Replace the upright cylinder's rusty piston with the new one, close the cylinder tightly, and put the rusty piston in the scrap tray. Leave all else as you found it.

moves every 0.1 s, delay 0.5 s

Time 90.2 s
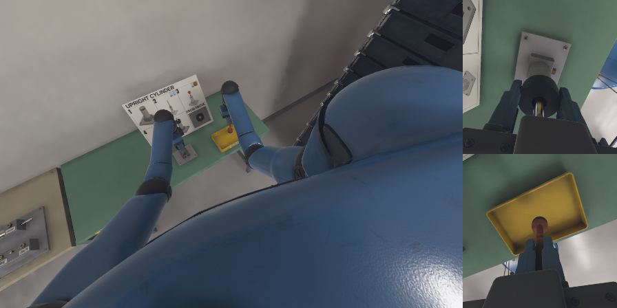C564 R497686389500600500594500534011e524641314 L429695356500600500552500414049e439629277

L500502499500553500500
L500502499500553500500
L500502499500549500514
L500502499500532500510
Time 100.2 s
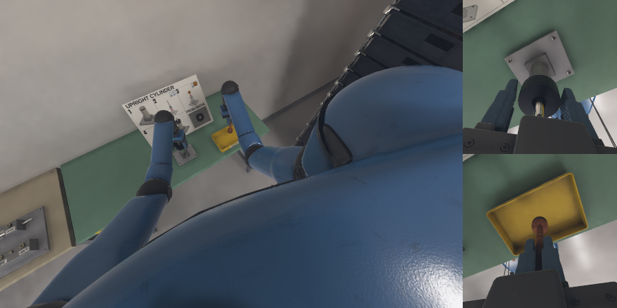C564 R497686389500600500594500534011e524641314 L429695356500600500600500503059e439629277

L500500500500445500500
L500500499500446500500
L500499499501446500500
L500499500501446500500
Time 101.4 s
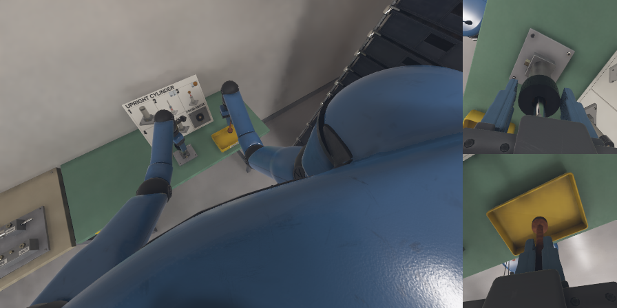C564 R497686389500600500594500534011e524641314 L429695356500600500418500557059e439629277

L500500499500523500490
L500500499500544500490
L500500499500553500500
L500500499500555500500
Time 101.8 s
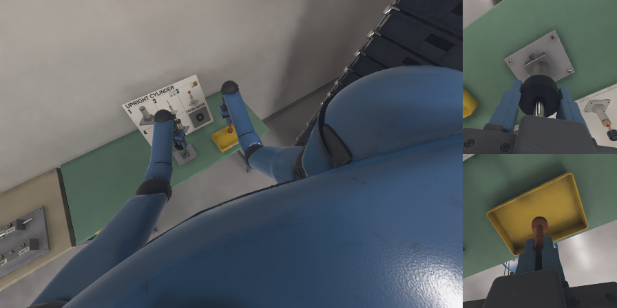C564 R497686389500600500594500534011e524641314 L429695356500600500401500510048e439629277

L500500499500555500500
L500500499500555500500
L500500499500555500500
L500500499500554500500
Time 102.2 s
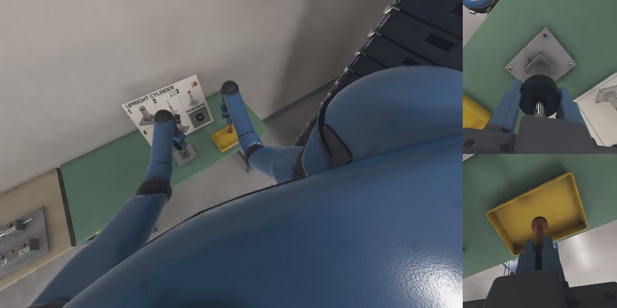C564 R497686389500600500594500534011e524641314 L429695356500600499410500543048e439629277

L500500499500554500500
L500500499500555499500
L500500499500555499500
L500500499500555500500
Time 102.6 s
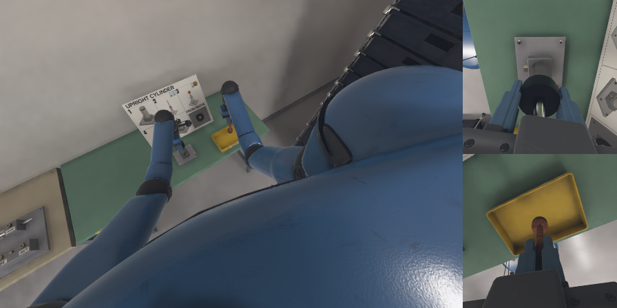C564 R497686389500600500594500534011e524641314 L429695356500600500471500596048e439629277

L500500499500554500500
L500500499500554500500
L500500499500555500500
L500500499500555500500
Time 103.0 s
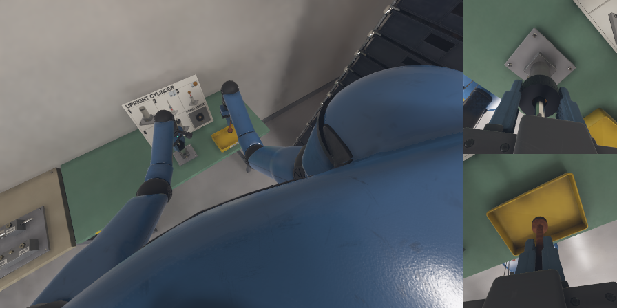C564 R497686389500600500594500534011e524641314 L429695356499600500552500586048e439629277

L500500499500555500500
L500500499500555500500
L500500499499554500500
L500500499500554500500
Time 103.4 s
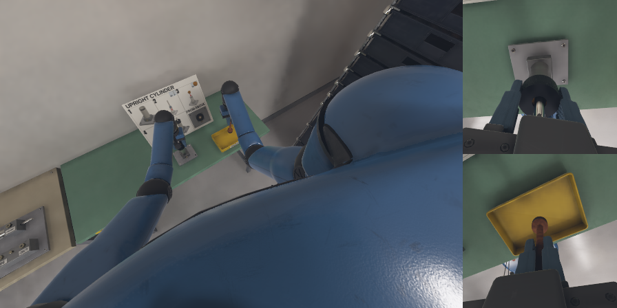C564 R497686389500600500594500534011e524641314 L429695356500600500598500520048e439629277

L500500499500555500500
L500500499500555500500
L500500499500555500500
L500500499500555500500
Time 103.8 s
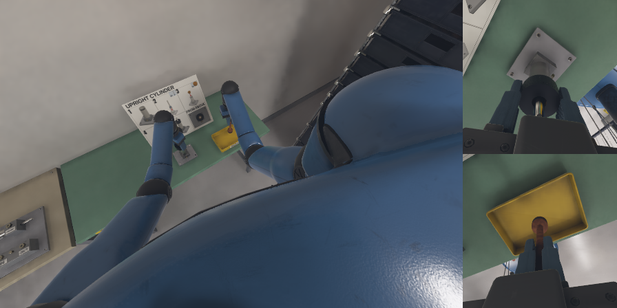C564 R497686389500600500594500534011e524641314 L429695356500600501580500440048e439629277

L500500499500554500500
L500500499500555500500
L500500499500555500500
L500500499500551500514
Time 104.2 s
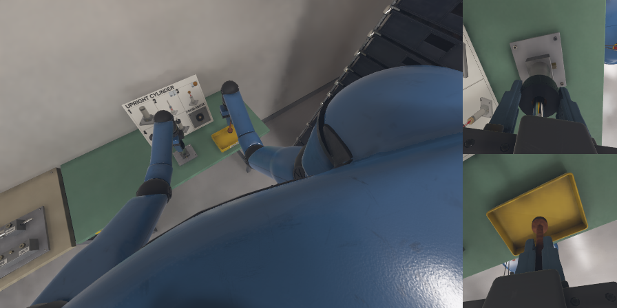C564 R497686389500600500594500534011e524641314 L429695356500600500509500400048e439629277

L500500499500532500511
L500500499500512500500
L500500499500503500500
hold
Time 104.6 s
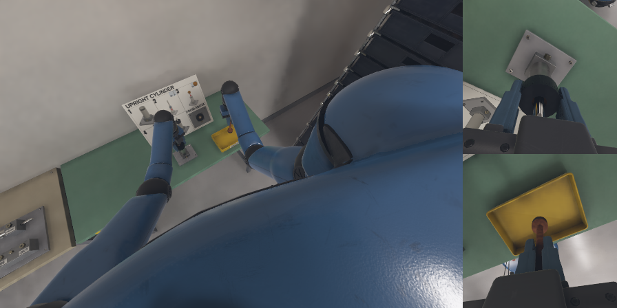C564 R497686389500600500594500534011e524641314 L429695356500600500432500426048e439629277

hold
hold
hold
L500499500500478500500
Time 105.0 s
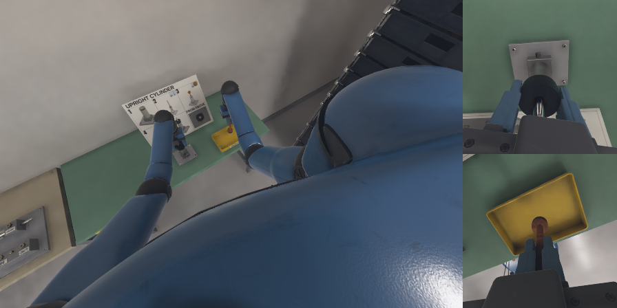C564 R497686389500600500594500534011e524641314 L429696356500600500405500468055e439629277

L500499500500456500500
L500499500500449500500
L500500500500449500500
L500500500500449500500
L500500499500449500500
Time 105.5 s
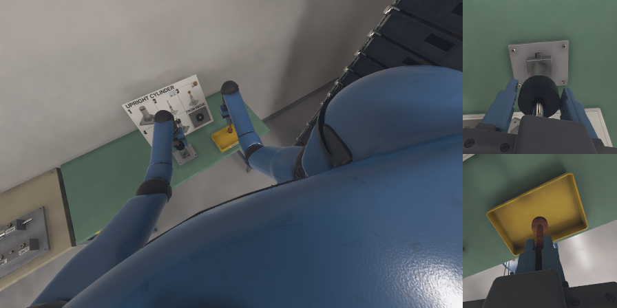C564 R497686389500600500594500534011e524641314 L429696356500600500407500464059e439629277

L500499499500449500500
L500499499500448500500
L500500500499448500500
L500500500499449500500
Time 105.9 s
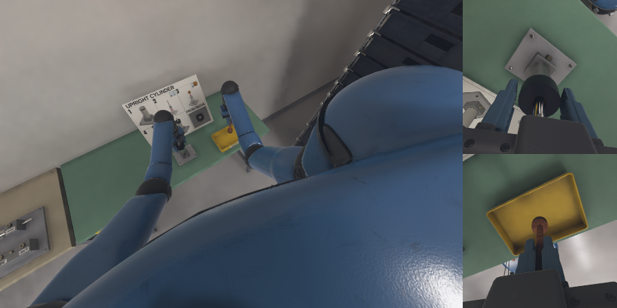C564 R497686389500600500594500534011e524641314 L429696356501600500458500409059e439629277

L500499500500449500500
L501500499500448500500
L501500499500448500500
L500499500500449500500
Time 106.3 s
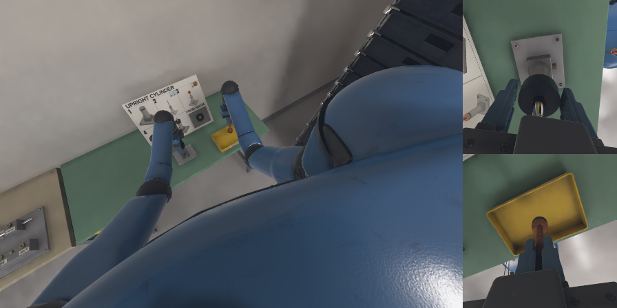C564 R497686389500600500594500534011e524641314 L429696356500600500535500406059e439630277

L500499500500449500500
L500500500500449500500
L500500499500449500500
L500499499500449500500
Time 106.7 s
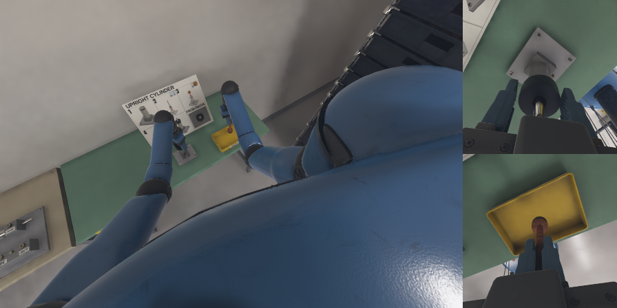C564 R497686389500600500594500534011e524641314 L429696356500600500591500459059e439629277

L500500500500448500500
L500500500500448500500
L500499499500449500500
L500499499500449500500
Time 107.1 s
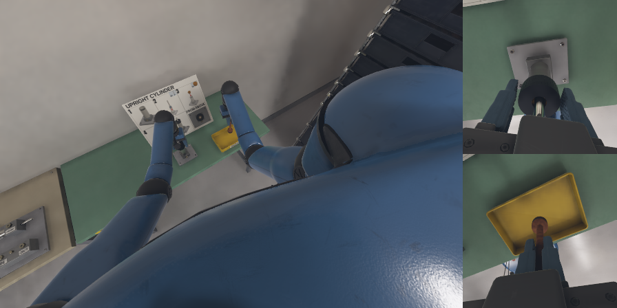C564 R497686389500600500594500534011e524641314 L429696356500600500594500535059e439629277

L500500500500449500500
L500500500500449500500
L500499500500448500500
L500499500500448500500
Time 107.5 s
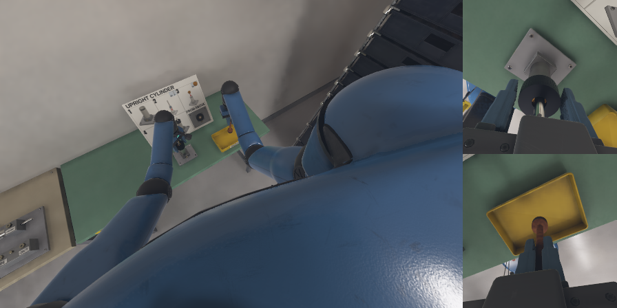C564 R497686389500600500594500534011e524641314 L429696356500600500541500591059e439629277

L500500499500449500500
L500500499500452500460
L500499500500470500460
L500499500500489500460
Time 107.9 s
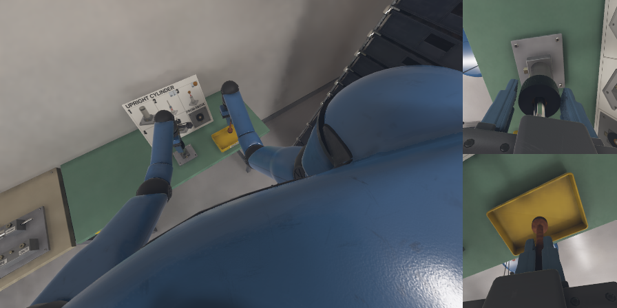C564 R497686389500600500594500534011e524641314 L429696356500600500465500594059e439629277

L500500500500497500460
L500500500501499500490
L500500500501500500490
L500500500500500500490
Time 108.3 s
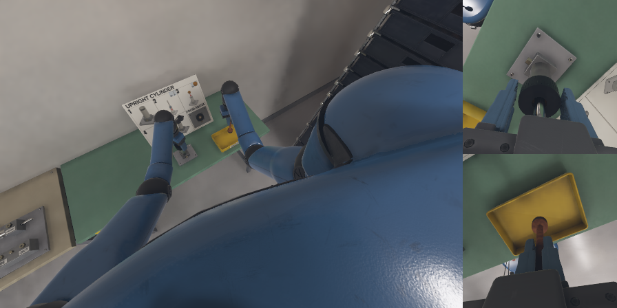C564 R497686389500600500594500534011e524641314 L429696356500600499412500547059e439629277

hold
hold
hold
hold
